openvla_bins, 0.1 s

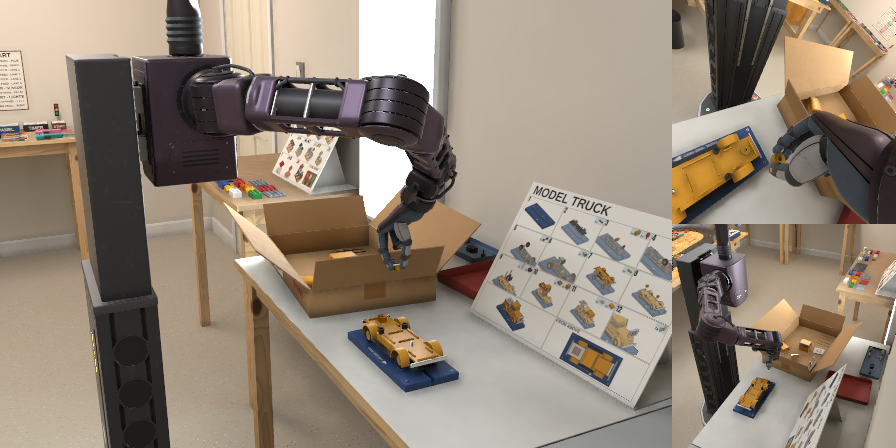R 115 74 1265, 12 99 7, -74 4 67, 10, tips 13 27 104, 20 49 106, 5 50 106, -9 36 47, -18 35 43. Base. Camera 575, -1 -96 -28

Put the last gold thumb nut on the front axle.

129 135 116 132 105 127 0 128 128 128 128 128 128 128 128 128 128 128 128 128 128 128 128 128 128
